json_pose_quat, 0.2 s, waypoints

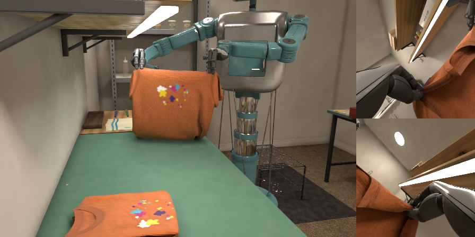R 684 -350 333, 77 36 -53, 48 23 85, 0, tips 17 36 125, 23 52 126, 3 50 125. L 595 -73 320, 62 3 -79, -79 -4 -62, 0, tips 15 -37 125, 21 -52 126, 5 -49 125. Base. Camera 1740 232 414, -90 -35 -24, -36 93 0
{"right": {"position": [0.684, -0.350, 0.333], "rotation": [0.260, 0.466, 0.741, 0.408], "gripper": 0.000, "thumb": [0.017, 0.036, 0.125], "index": [0.023, 0.052, 0.126], "middle": [0.003, 0.050, 0.125]}, "left": {"position": [0.595, -0.073, 0.320], "rotation": [0.236, -0.684, 0.652, -0.225], "gripper": 0.000, "thumb": [0.015, -0.037, 0.125], "index": [0.021, -0.052, 0.126], "middle": [0.005, -0.049, 0.125]}, "base": [0.000, 0.000, 0.000]}

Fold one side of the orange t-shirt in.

{"right": {"position": [0.683, -0.350, 0.334], "rotation": [0.260, 0.465, 0.741, 0.409], "thumb": [0.019, 0.069, 0.110], "index": [0.018, 0.030, 0.116], "middle": [0.005, 0.041, 0.120]}, "left": {"position": [0.595, -0.073, 0.321], "rotation": [0.236, -0.685, 0.652, -0.225], "thumb": [0.019, -0.069, 0.110], "index": [0.019, -0.031, 0.116], "middle": [0.005, -0.039, 0.119]}}
